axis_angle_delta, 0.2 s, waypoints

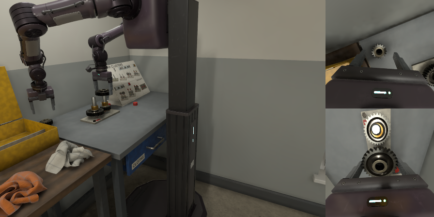R 393 5 941, 0 0 -100, 100 0 0, 98. L 566 276 891, 23 -11 -97, -43 -90 0, 82. Base. Camera -457 893 1237, 43 -84 -32, -89 -45 -1

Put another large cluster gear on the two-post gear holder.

right position: 0.0 0.0 -0.3; gripper: 8.8
left position: 0.0 0.0 0.0
base: 0.0 0.0 0.0
